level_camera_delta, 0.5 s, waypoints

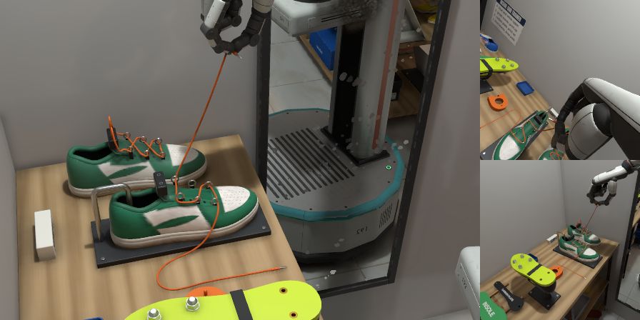R -19 581 1024, -17 98 -12, -80 -21 -56, 0, tips 25 58 155, 26 75 157, 9 63 89, -14 60 80, -31 59 72. Base. Camera 918, 0 62 78, 100 0 0

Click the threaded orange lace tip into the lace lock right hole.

R438564469554494538501t504521487i505479487m500500500r500500500l501500500 B500500500
